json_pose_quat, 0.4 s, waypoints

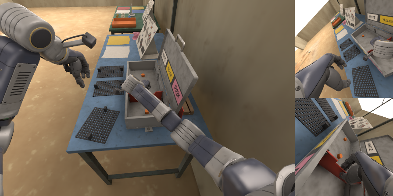R 682 -76 68, 5 -35 -94, 99 -12 9, 2, tips 13 36 125, 22 52 126, 6 54 125, -10 43 55, -22 42 51. L 532 167 323, 0 0 -100, -100 0 0, 40, tips 15 -19 125, 24 -74 126, 6 -74 125, -10 -40 66, -21 -39 60. Base. Head -8 45. Camera 115 -10 616, 70 -10 -71, -14 -99 0
{"right": {"position": [0.682, -0.076, 0.068], "rotation": [0.150, 0.741, 0.648, -0.098], "gripper": 0.002, "thumb": [0.013, 0.036, 0.125], "index": [0.022, 0.052, 0.126], "middle": [0.006, 0.054, 0.125], "ring": [-0.010, 0.043, 0.055], "little": [-0.022, 0.042, 0.051]}, "left": {"position": [0.532, 0.167, 0.323], "rotation": [0.002, 0.707, -0.707, -0.001], "gripper": 0.040, "thumb": [0.015, -0.019, 0.125], "index": [0.024, -0.074, 0.126], "middle": [0.006, -0.074, 0.125], "ring": [-0.010, -0.040, 0.066], "little": [-0.021, -0.039, 0.060]}, "base": [0.000, 0.000, 0.000], "head": [-0.139, 0.786]}

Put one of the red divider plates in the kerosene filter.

{"right": {"position": [0.681, -0.075, 0.094], "gripper": 0.023, "thumb": [0.014, 0.028, 0.125], "index": [0.023, 0.066, 0.126], "middle": [0.006, 0.065, 0.125], "ring": [-0.010, 0.041, 0.061], "little": [-0.022, 0.040, 0.054]}, "left": {"rotation": [0.001, 0.707, -0.707, -0.001], "thumb": [0.015, -0.018, 0.125]}, "head": [-0.137, 0.786]}
